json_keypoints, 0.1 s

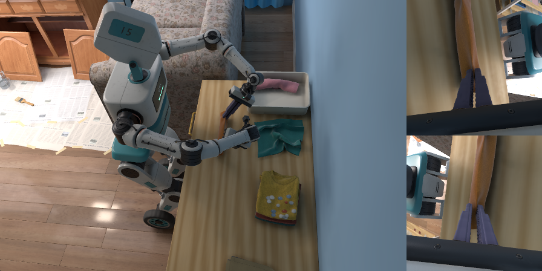R 417 -76 57, -58 30 -76, 79 0 -61, 11. L 416 100 57, -59 -29 -76, -79 0 61, 5. Base. Camera 635 -1082 1493, -18 58 -79, 98 14 -11
{"right": {"points": [487.2, -111.3, 147.6, 404.9, -75.7, 66.4, 429.4, -75.8, 47.4]}, "left": {"points": [486.8, 135.0, 147.4, 406.3, 100.2, 64.5, 426.4, 100.3, 48.9]}, "base": [0.0, 0.0, 0.000]}

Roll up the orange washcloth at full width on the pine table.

{"right": {"points": [494.5, -110.6, 145.3, 414.0, -75.4, 62.4, 436.2, -75.6, 45.5]}, "left": {"points": [495.0, 135.1, 144.3, 414.6, 100.4, 61.4, 434.3, 100.5, 46.0]}}
